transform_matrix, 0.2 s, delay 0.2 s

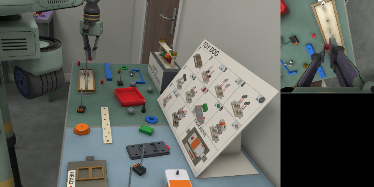R 457 263 124, -2 -3 -100, -84 54 0, 9. Base. Camera 171 -737 497, 42 78 -46, 90 -43 10
matrix: -0.541 -0.841 -0.017 0.457 -0.840 0.541 -0.030 0.263 0.034 -0.001 -0.999 0.124; gripper: 0.009
base: 0.000 0.000 0.000

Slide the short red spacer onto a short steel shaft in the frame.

matrix: -0.504 -0.864 -0.016 0.438 -0.863 0.504 -0.030 0.279 0.034 -0.001 -0.999 0.099; gripper: 0.000
